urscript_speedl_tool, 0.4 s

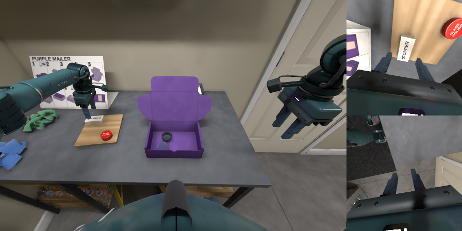R 318 287 251, 1 100 0, 2 0 100, 36. L -417 434 496, -17 98 -3, 10 -2 -99, 64. Base. Head 1 43. Camera 519, 0 68 73, 100 0 0

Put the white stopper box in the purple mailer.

speedl(in_tool([0.000, 0.000, 0.000, 0.00, 0.00, 0.00]), a=5) # right
rq_move(172) # right
speedl(in_tool([-0.002, -0.003, 0.079, 0.00, 0.00, -0.02]), a=5) # left
rq_move(121) # left
set_base([0.000, 0.000, 0.000])
set_head([0.00, 0.00])
